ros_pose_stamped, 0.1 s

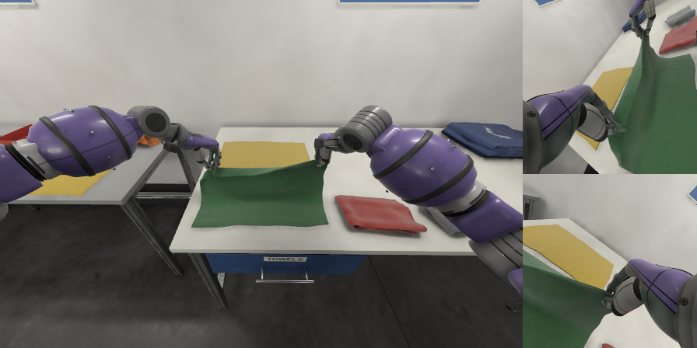R 631 -187 956, 14 0 -99, 99 0 14, 1, tips 19 42 123, 20 58 125, 4 57 124, -12 54 122. L 633 161 937, 5 -5 -100, -70 71 -7, 0, tips 15 -42 123, 20 -57 126, 4 -56 125, -13 -51 121. Base. Head 0 40. Camera 182 0 1288, 76 0 -65, 0 -100 0
right_pose: {position: {x: 0.6310, y: -0.1871, z: 0.9559}, orientation: {x: 0.706, y: 0.704, z: 0.051, w: 0.051}}
right_gripper: {position: 0.0008}
right_thumb: {thumb_x: 0.0186, thumb_y: 0.0419, thumb_z: 0.1225}
right_index: {index_x: 0.0203, index_y: 0.0578, index_z: 0.1246}
right_middle: {middle_x: 0.0035, middle_y: 0.0574, middle_z: 0.1240}
right_ring: {ring_x: -0.0124, ring_y: 0.0540, ring_z: 0.1217}
left_pose: {position: {x: 0.6335, y: 0.1613, z: 0.9369}, orientation: {x: -0.381, y: 0.924, z: -0.034, w: 0.011}}
left_gripper: {position: 0.0000}
left_thumb: {thumb_x: 0.0153, thumb_y: -0.0419, thumb_z: 0.1228}
left_index: {index_x: 0.0204, index_y: -0.0570, index_z: 0.1258}
left_middle: {middle_x: 0.0041, middle_y: -0.0563, middle_z: 0.1252}
left_ring: {ring_x: -0.0126, ring_y: -0.0506, ring_z: 0.1214}
base: {forward: 0.0000, left: 0.0000, turn_left: 0.000}
head: {pan: 0.001, tilt: 0.701}

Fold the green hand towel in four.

right_pose: {position: {x: 0.6515, y: -0.1868, z: 0.9384}, orientation: {x: 0.706, y: 0.704, z: 0.053, w: 0.052}}
right_gripper: {position: 0.0000}
right_thumb: {thumb_x: 0.0186, thumb_y: 0.0637, thumb_z: 0.1121}
right_index: {index_x: 0.0202, index_y: 0.0431, index_z: 0.1187}
right_middle: {middle_x: 0.0043, middle_y: 0.0528, middle_z: 0.1215}
left_pose: {position: {x: 0.6533, y: 0.1617, z: 0.9193}, orientation: {x: -0.380, y: 0.924, z: -0.029, w: 0.011}}
left_thumb: {thumb_x: 0.0171, thumb_y: -0.0565, thumb_z: 0.1165}
left_index: {index_x: 0.0202, index_y: -0.0448, index_z: 0.1212}
left_middle: {middle_x: 0.0046, middle_y: -0.0505, middle_z: 0.1226}
base: {forward: 0.0000, left: -0.0001, turn_left: 0.000}
